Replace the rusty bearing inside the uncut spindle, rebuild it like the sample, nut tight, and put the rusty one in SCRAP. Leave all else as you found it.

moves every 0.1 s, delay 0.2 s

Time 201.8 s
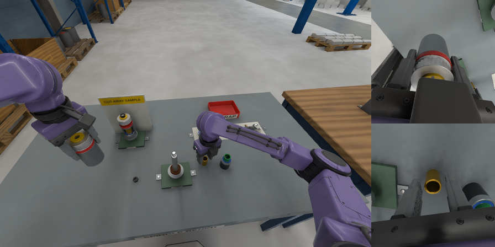C546 R521641333500600500588500547047e598598301 L430589311500600500551500586055e380536243 E493546

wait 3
R500493500501500500515
R500485500
R500469500e500483506
R501456499e499476508
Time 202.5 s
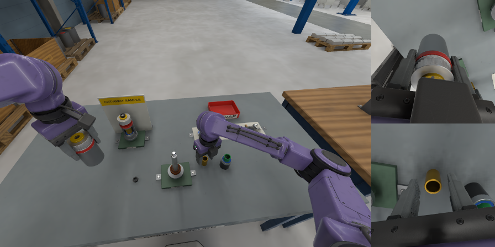C546 R521641332500600500588500547047e598598301 L430589311500600500551500586055e380536243 E493546

R501442499e498466510
R500435499e498460510
R498432498501500501500
R494434497502498502500
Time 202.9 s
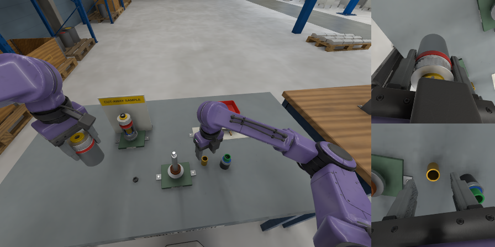C546 R521628332500600501588500547062e598591303 L430589311500600500551500586055e380536243 E493546

R486443493507496504500
R476455490512493507500e491482506
R464471485518490511500e487504507 Le500500499
R455485482521487514500e484519507
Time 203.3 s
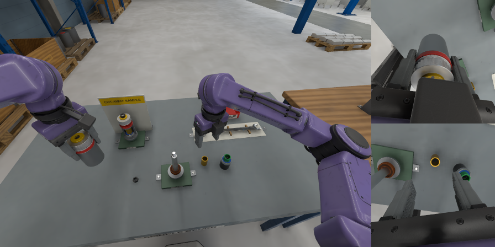C546 R519606332498600504588500548062e597576306 L430589311500600500551500586055e380536243 E493546

R450493480523486516500e481531507
R450496479522486517500e479536506
R455498481520488517500
R463501483516490515500
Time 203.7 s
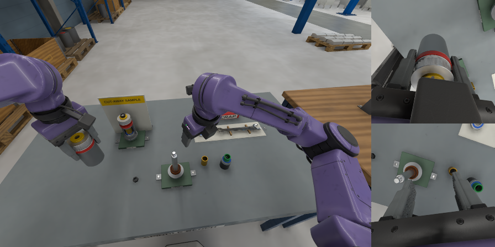C546 R505598326482595524580500559062e592580308 L430589311500600500551500586055e380536243 E493546

R475512488511493511500
R485525493506495506500e497536491
R494544497503498503500e503543484
R498556499e507546478
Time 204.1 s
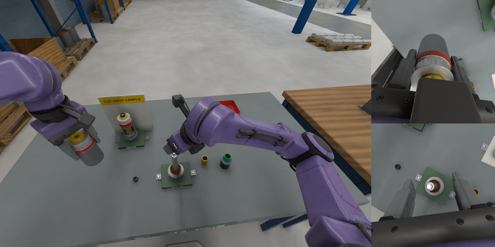C546 R492598321462584539572500569062e586591309 L430589311500600500551500586055e381536243 E493546

R501562499e511544475
R501558499e511537475
R501549499e510529478
R501539499e508521482
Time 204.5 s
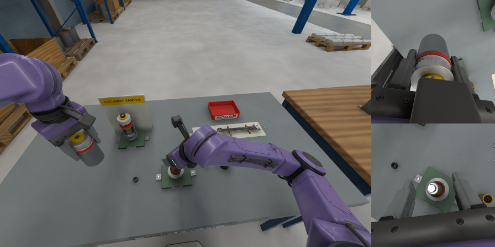C546 R490615320459582541571500571062e588606303 L430589311500600500551500586055e380536243 E493546

R501530500e506514487
R501522499e504509490
R501513500
R501506499500500500460
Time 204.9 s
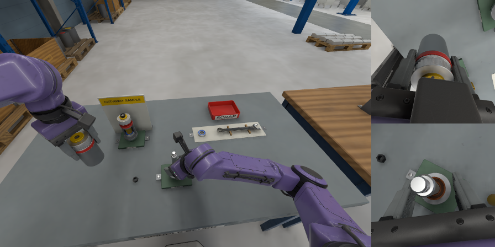C546 R490630320459582541571500571062e591614296 L430589311500600500551500586055e380536243 E493546

R500501500500500500460
R500500499500500500460
R501500501500500500490
R501500501500500500490
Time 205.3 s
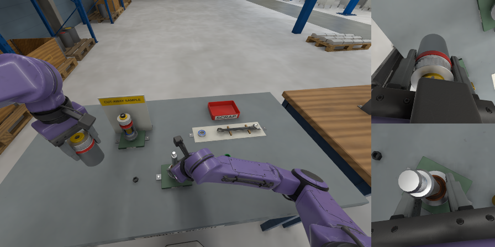C546 R490634320459582541571500571040e592616295 L430589311500600500551500586055e380536243 E493546

R501500501500500500490
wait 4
R501496501
R501492501
R501487501
R501482501e496494506
R501477501e496494507
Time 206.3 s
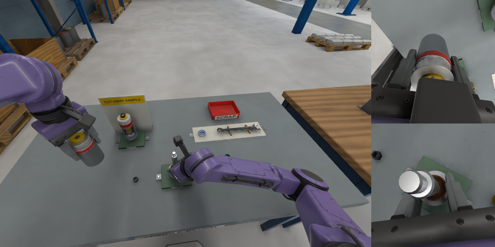C546 R490633320459582540571501571040e592616295 L430589311500600500551500586055e381536243 E493546

R501473500e496492507
R501470500e497489509
R503460498e496487510
R503452499e494483514
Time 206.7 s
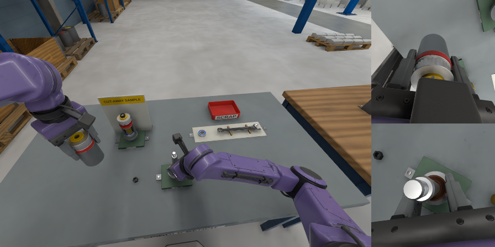C546 R490631319460584538570501571040e591614296 L430589311500600500551500586055e381536243 E493546

R503453499e493480516
R503455499e493477518
R502454499e492473519
R502453499e493471518
